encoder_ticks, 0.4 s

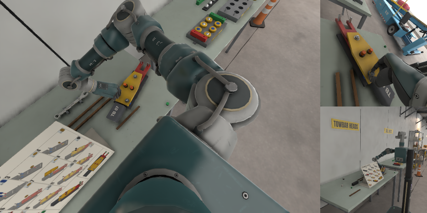R joints 84 21 -113 84 -83 101 16, 463 -103 67, -1 0 -100, -67 -74 1, 3, tips 14 35 124, 15 61 125, 6 45 63, -10 43 56, -22 42 51. Torso joints 794. Base. Head -49 69. Camera 91 -45 639, 23 -27 -93, -76 -65 0
2999,2281,766,3001,1104,3193,2231,3,14,35,124,15,61,125,6,45,63,-10,43,56,-22,42,51,794,0,0,2048,1488,2830

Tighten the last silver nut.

2963,2365,835,2923,1307,3097,2592,0,18,51,119,18,46,120,6,44,63,-10,42,56,-21,41,51,792,0,0,2048,1488,2830
